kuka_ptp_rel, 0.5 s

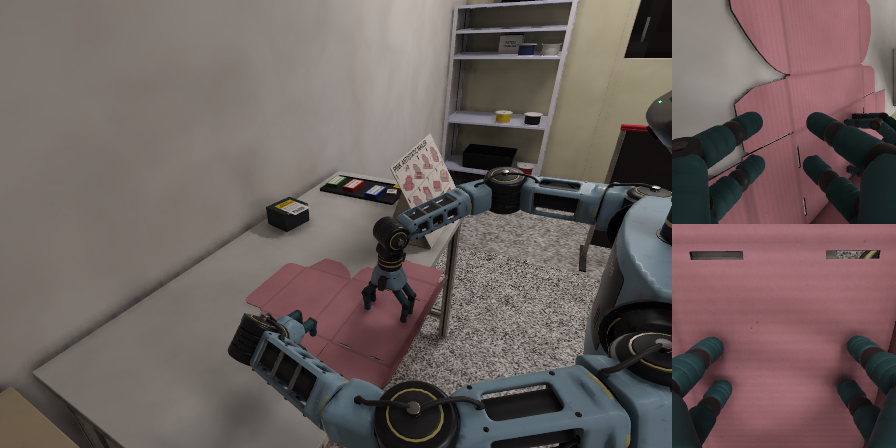R joints 89 10 -102 67 -87 78 53, 536 -22 836, 1 0 -100, -100 -6 -1, 87, tips 18 -51 131, 19 53 131, -19 50 131, -19 -49 131. L joints 77 44 -82 55 -53 67 -93, 627 220 889, 19 -70 -69, -11 -72 69, 30, tips 19 23 131, 19 -23 131, -19 -23 131, -19 23 131. Torso joints 637. Base. Camera 201 662 1501, 51 -72 -48, -83 -56 -5

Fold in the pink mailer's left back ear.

R: PTP_REL {A1 2.52, A2 4.09, A3 -2.51, A4 11.61, A5 -8.61, A6 -5.51, A7 9.69}
R: GRIP(71.7)
R: SET_index({index_x 0.0, index_y -2.6, index_z 0.2})
R: SET_ring({ring_x 0.0, ring_y -2.1, ring_z -0.1})
L: PTP_REL {A1 -2.41, A2 -5.31, A3 0.21, A4 -7.81, A5 0.54, A6 0.37, A7 -3.40}
L: GRIP(30.0)
